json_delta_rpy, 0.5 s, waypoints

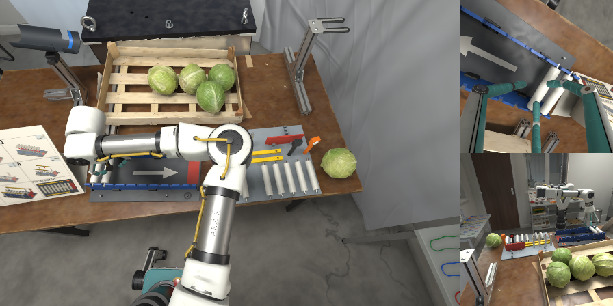R 511 156 103, 0 23 -97, -4 97 23, 47, tips 0 -30 199, 26 15 200, -26 15 200. Base. Camera 227 -262 868, 41 -2 -91, 3 -100 3

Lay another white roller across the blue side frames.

{"arm": {"position": {"x": -12.1, "y": -205.7, "z": 7.1}, "rotation": {"roll": -5.9, "pitch": 0.2, "yaw": 2.7}, "thumb": {"thumb_x": 0.0, "thumb_y": 0.6, "thumb_z": 0.0}, "index": {"index_x": 0.0, "index_y": 0.2, "index_z": -0.1}, "middle": {"middle_x": -0.1, "middle_y": -0.1, "middle_z": 0.0}}}
